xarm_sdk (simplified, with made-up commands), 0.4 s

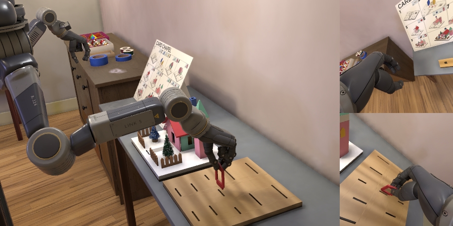R 540 -433 90, 0 0 -100, 100 0 0, 0, tips 15 39 125, 24 54 126, 6 54 126, -10 41 58, -22 42 52. L 333 470 224, 0 1 -100, -91 -42 0, 28, tips 15 -25 124, 24 -68 125, 6 -68 125, -10 -40 66, -21 -39 59. Base. Camera 136 -1258 635, 30 87 -39, 93 -36 -9
right.set_servo_cartesian([539.8, -432.8, 89.7, 179.8, -0.2, 90.0])
right.set_gripper_position(0)
right.move_thumb(15.1, 39.0, 124.8)
right.move_index(24.0, 53.9, 126.1)
right.move_middle(5.9, 53.9, 125.9)
right.move_ring(-10.3, 41.4, 57.6)
right.move_little(-21.7, 41.6, 52.1)
left.set_servo_cartesian([332.9, 470.0, 223.5, -180.0, 0.4, -65.1])
left.set_gripper_position(247)
left.move_thumb(14.8, -25.4, 124.2)
left.move_index(23.9, -68.4, 124.9)
left.move_middle(6.0, -68.2, 124.7)
left.move_ring(-10.1, -40.1, 66.1)
left.move_little(-21.0, -39.0, 59.2)
base.move(0.0, 0.0, 0.0)

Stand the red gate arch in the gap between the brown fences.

right.set_servo_cartesian([501.7, -386.3, 109.6, 179.8, 0.6, 90.4])
right.move_thumb(16.3, 48.2, 121.7)
right.move_index(23.1, 49.8, 124.7)
right.move_middle(5.6, 49.1, 123.7)
right.move_ring(-10.5, 41.6, 57.5)
right.move_little(-21.3, 41.6, 52.0)
left.set_servo_cartesian([332.6, 470.1, 223.6, -180.0, 0.3, -65.1])
left.set_gripper_position(244)
left.move_thumb(14.9, -26.1, 124.2)
left.move_index(23.8, -67.6, 124.9)
left.move_middle(6.0, -67.6, 124.7)
left.move_ring(-10.2, -40.1, 65.9)
left.move_little(-21.1, -39.1, 58.8)
base.move(0.1, -0.1, 0.0)
